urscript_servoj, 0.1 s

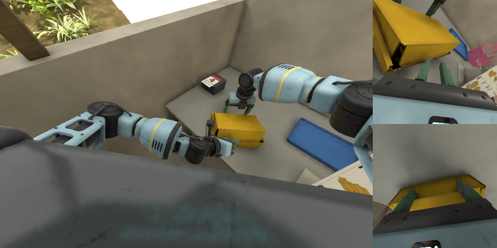R joints 104 19 -114 60 102 -69 35, 588 -175 72, -4 -1 -100, 7 -100 1, 100. L joints 79 14 -103 110 0 -48 111, 399 -145 107, 50 -72 -48, -49 -69 53, 26. Torso joints 480. Base. Camera 132 12 589, 55 9 -83, 16 -99 0
servoj([1.8114, 0.3265, -1.9971, 1.0485, 1.7841, -1.2061, 0.6137]) # right
rq_move(24) # right
servoj([1.3791, 0.2501, -1.7925, 1.9134, -0.0037, -0.8291, 1.9331]) # left
rq_move(195) # left
set_torso([0.480])
set_base([0.000, 0.000, 0.0000])

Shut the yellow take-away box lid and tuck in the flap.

servoj([1.8089, 0.3248, -1.9969, 1.0446, 1.7855, -1.2075, 0.6097]) # right
servoj([1.4121, 0.2485, -1.7838, 1.9777, 0.0381, -0.8880, 1.9280]) # left
set_base([0.000, 0.000, -0.0001])
